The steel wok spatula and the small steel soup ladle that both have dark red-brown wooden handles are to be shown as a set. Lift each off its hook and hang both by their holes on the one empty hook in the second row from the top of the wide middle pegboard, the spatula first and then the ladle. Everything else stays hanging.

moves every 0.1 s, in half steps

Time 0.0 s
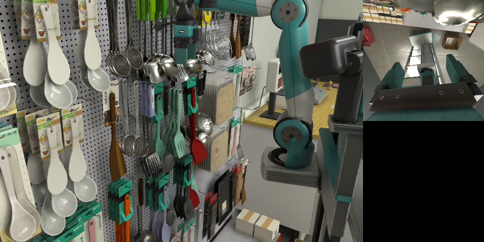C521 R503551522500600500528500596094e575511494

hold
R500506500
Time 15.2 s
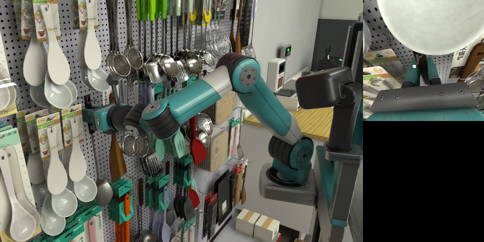C521 R431581477417511555555500583020e536547463

R492500507502500503500
R491500505503500505500
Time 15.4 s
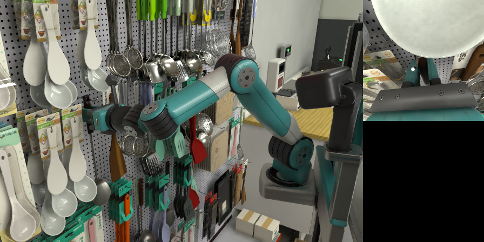C521 R430581478417509555555500583020e535548463

R491500505507500508500
R495502503507500508500
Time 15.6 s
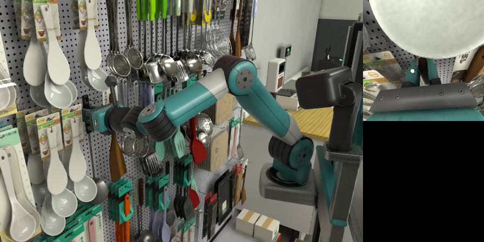C521 R429581478417506555555500583020e534549463

R498502501
hold
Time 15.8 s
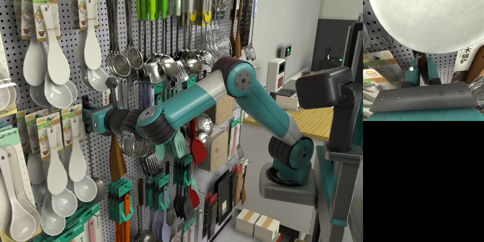C521 R429581478417504555555500583020e533550463

hold
R500500500500500500518
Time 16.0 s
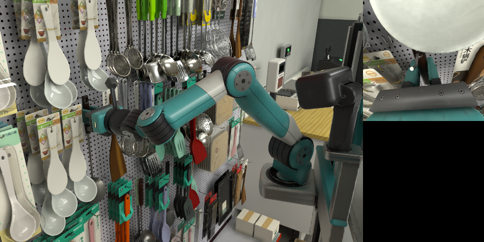C521 R429581478417504555555499583020e533550463

hold
hold
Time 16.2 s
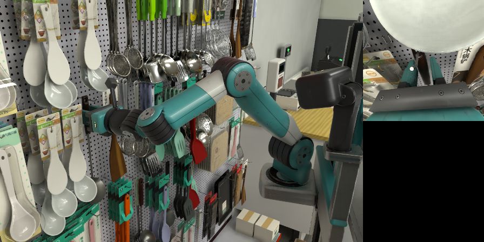C521 R429581478417503555555499583038e533550463

hold
R502500499
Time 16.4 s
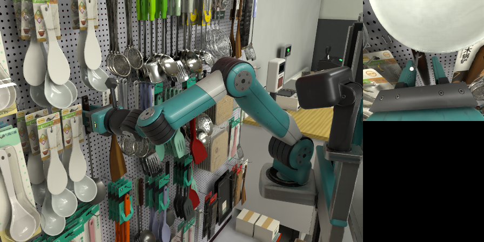C521 R429581478417503555555500583038e533550463

R507500496
R516500491
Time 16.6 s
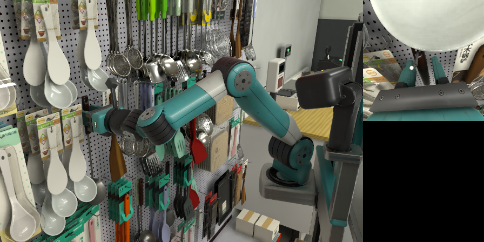C521 R429581478417504555555500583038e533550463

R528500481
R540498473
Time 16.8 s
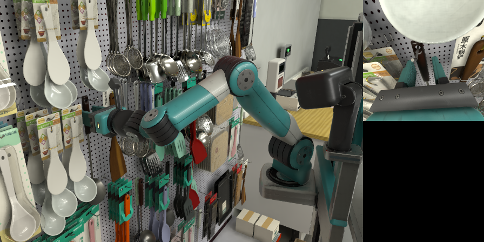C521 R431581477417503555555499583038e535549462

R554498466
R562502464499500498507
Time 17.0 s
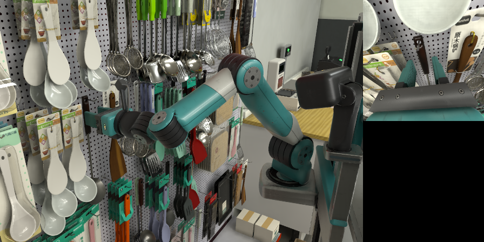C521 R438581473417504555555499583038e538547460

R570512481494500494500
R575522505489500485511
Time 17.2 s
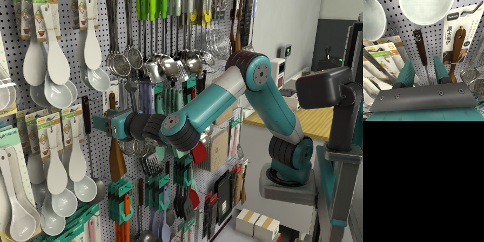C521 R446582470416506555555500584045e543544459

R572530533484500477500
R571536547481500472510
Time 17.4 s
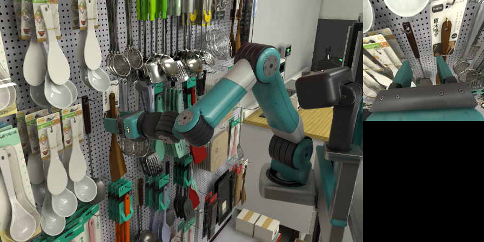C521 R452584472417513554555500584056e549539463

R569538555481500472500
R569540555481500472511
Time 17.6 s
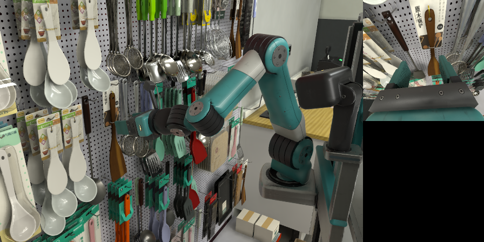C521 R461590479419528552554500584066e556534469

R570538554480500470500
R570538554480502470509
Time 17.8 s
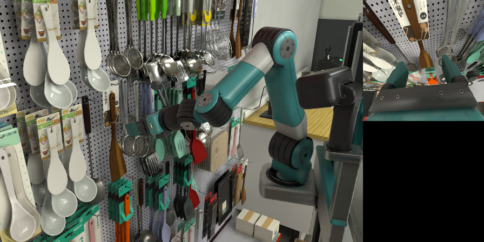C521 R468594485423540550554500584077e563531475

R570536554481502472500
R565536548482500473506
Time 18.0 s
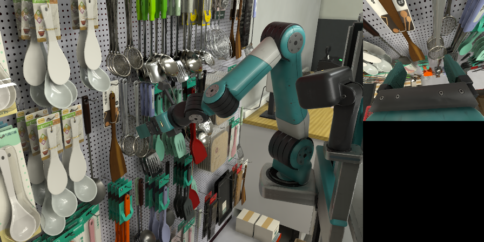C521 R476598491428551547555500584086e569528480

R556530541484500477500
R545524534487500482500
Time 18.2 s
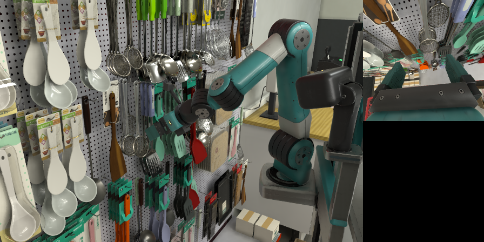C521 R483601495433560543555500584092e575527484

R529516522492500486500
R520508514495500491500
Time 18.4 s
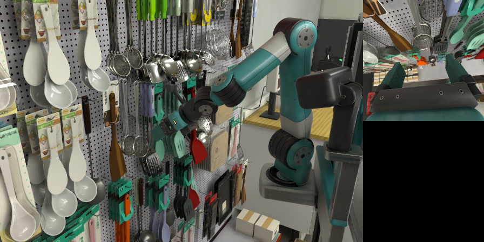C521 R486603498435564542554500584092e578527486

R508504507
R504502502499500498500
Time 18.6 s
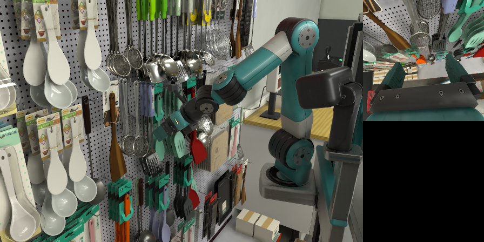C521 R487604499437566540554500584092e579526487

hold
hold
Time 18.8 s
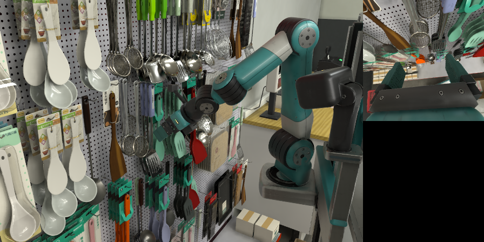C521 R488604499437567540554500584092e579526487

hold
R498504501
R498512501e500512500
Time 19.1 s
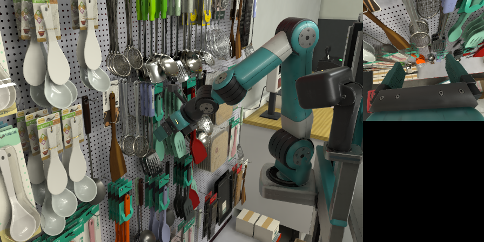C521 R487604499437567540554500584092e579527487

R500520500e503524501
R502528499e503532501
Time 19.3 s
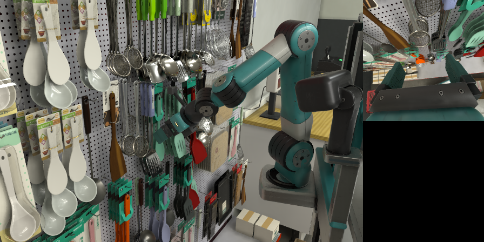C521 R487607499438567540554500584092e579529487

R499536498e500536500
R500546500e495542499
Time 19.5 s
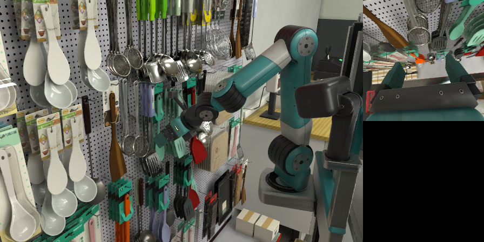C521 R487609499437567540554500584092e579533487

R500550500e495542499
R500546500e497542499
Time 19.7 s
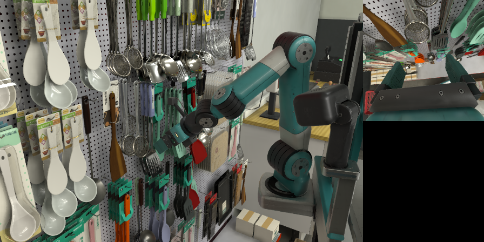C521 R487615499437567540554500584092e578537486

R500546500e497542499
R500538500e500540500
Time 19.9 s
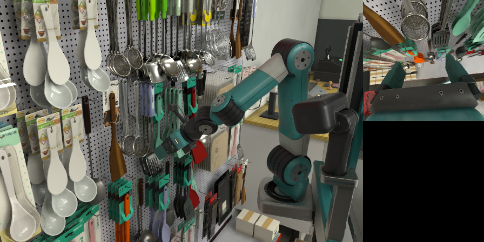C521 R487621499437567540554500584092e578542486

R500540500e500542500
R500540500e500542500
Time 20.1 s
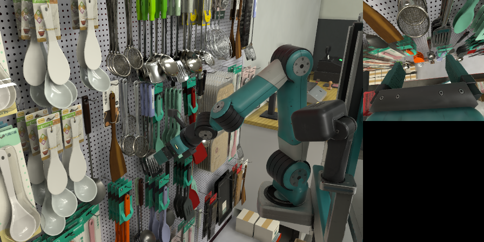C521 R487624499437567540554500584092e578547486

R500540500e501540502
R500540500e500540500
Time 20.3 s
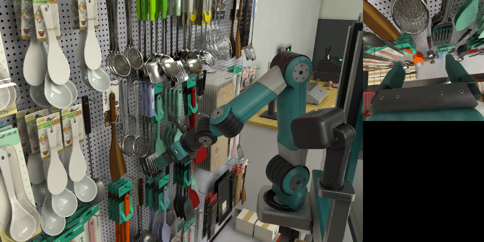C521 R487630499437567540554500584092e578551486

R500540500e500542500
R500538500e503540501
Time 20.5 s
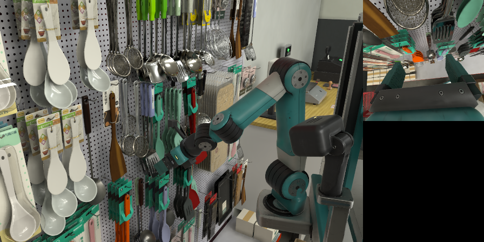C521 R487633499437567540554500584092e578555486

R500540500e500542500
R500542500e500542500
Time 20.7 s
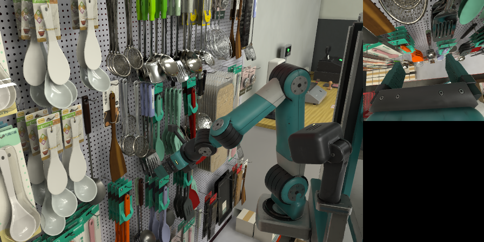C521 R487638499437567540554500584092e578560486

R500540500e500542500
R500540500e500542500
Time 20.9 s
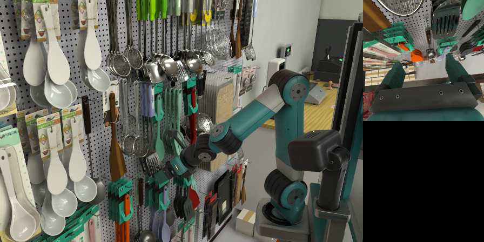C521 R487642499437567540554500584092e578564486

R500542500e500542500
R500542500e500542500
